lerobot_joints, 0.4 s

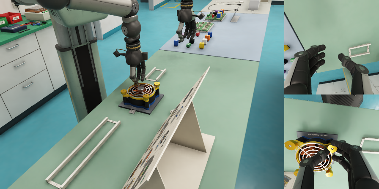R joints 94 6 -109 104 -69 1 63, 412 37 77, -3 3 -100, -56 83 4, 14, tips 0 -13 143, 23 8 143, 0 18 147, -23 6 143. L joints 131 80 -133 129 -83 4 -128, 370 395 162, -1 -2 -100, 10 -99 2, 34, tips 0 27 145, 23 -25 147, 0 -25 147, -23 -25 146. Torso joints 752. Base. Camera 1149 -474 573, -68 49 -54, 62 78 -8
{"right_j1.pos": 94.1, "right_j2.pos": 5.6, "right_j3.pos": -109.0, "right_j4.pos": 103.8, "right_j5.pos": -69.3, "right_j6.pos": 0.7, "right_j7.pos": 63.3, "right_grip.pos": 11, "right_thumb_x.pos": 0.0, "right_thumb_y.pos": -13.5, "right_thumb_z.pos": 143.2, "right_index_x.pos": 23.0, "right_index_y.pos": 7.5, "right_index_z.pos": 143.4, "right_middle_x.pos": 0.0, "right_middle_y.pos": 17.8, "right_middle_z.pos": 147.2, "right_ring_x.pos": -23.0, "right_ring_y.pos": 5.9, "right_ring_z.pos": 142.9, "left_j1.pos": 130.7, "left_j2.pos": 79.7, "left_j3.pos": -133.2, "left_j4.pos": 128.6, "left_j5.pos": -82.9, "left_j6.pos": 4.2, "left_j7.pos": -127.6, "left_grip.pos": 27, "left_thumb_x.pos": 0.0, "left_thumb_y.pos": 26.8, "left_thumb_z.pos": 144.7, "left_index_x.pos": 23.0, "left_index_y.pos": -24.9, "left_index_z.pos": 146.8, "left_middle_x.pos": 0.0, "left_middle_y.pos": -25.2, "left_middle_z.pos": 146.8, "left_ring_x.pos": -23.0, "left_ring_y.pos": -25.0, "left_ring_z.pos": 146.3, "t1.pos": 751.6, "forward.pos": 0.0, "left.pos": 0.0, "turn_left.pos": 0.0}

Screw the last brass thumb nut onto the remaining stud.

{"right_j1.pos": 91.2, "right_j2.pos": 7.0, "right_j3.pos": -106.0, "right_j4.pos": 104.5, "right_j5.pos": -72.4, "right_j6.pos": -3.0, "right_j7.pos": 104.7, "right_grip.pos": 2, "right_thumb_x.pos": 0.0, "right_thumb_y.pos": 1.0, "right_thumb_z.pos": 136.5, "right_index_x.pos": 23.0, "right_index_y.pos": 6.6, "right_index_z.pos": 143.3, "right_middle_x.pos": 0.0, "right_middle_y.pos": -2.1, "right_middle_z.pos": 138.9, "right_ring_x.pos": -23.0, "right_ring_y.pos": 5.9, "right_ring_z.pos": 142.9, "left_j1.pos": 129.6, "left_j2.pos": 79.7, "left_j3.pos": -132.7, "left_j4.pos": 128.2, "left_j5.pos": -82.7, "left_j6.pos": 3.9, "left_j7.pos": -128.0, "left_grip.pos": 27, "left_thumb_x.pos": 0.0, "left_thumb_y.pos": 26.4, "left_thumb_z.pos": 144.6, "left_index_x.pos": 23.0, "left_index_y.pos": -24.3, "left_index_z.pos": 146.0, "left_middle_x.pos": 0.0, "left_middle_y.pos": -25.0, "left_middle_z.pos": 146.8, "left_ring_x.pos": -23.0, "left_ring_y.pos": -25.3, "left_ring_z.pos": 146.3, "t1.pos": 753.0, "forward.pos": -0.2, "left.pos": -0.2, "turn_left.pos": 0.0}
